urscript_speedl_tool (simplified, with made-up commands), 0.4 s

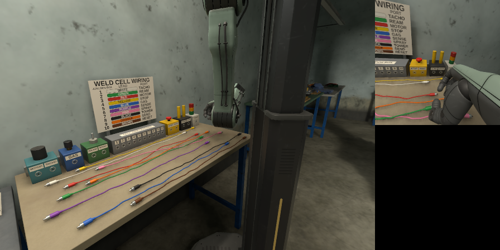R 115 317 1122, -46 88 -10, -32 -7 94, 12, tips 22 35 128, 24 78 130, 8 52 89, -14 49 80. Base. Camera 458, -1 30 95, 100 3 0

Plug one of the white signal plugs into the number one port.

speedl(in_tool([-0.001, 0.000, -0.001, 0.00, 0.00, 0.00]), a=5)
rq_move(229)
set_thumb([0.000, 0.000, 0.000])
set_index([0.000, 0.000, 0.000])
set_middle([0.000, 0.000, 0.000])
set_ring([0.000, 0.000, 0.000])
set_base([0.211, -0.017, -0.430])
